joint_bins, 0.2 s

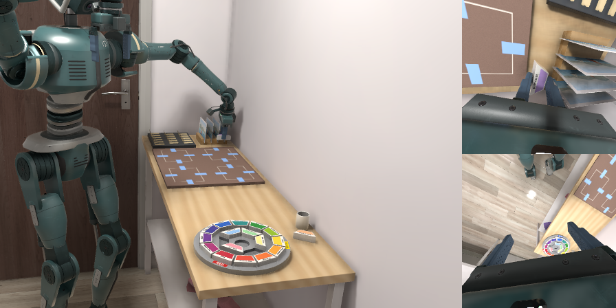R joints 138 33 -98 106 -47 97 -107, 337 -105 503, 0 0 -100, 0 100 0, 110. L joints 68 92 -109 70 -90 58 -152, 216 706 71, -20 18 -96, -68 68 27, 28. Torso joints 487. Base. Camera 1383 -1068 683, -50 80 -32, 83 55 7

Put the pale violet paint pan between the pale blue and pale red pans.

128 128 128 128 128 128 128 255 129 143 138 171 107 133 125 53 128 128 128 128
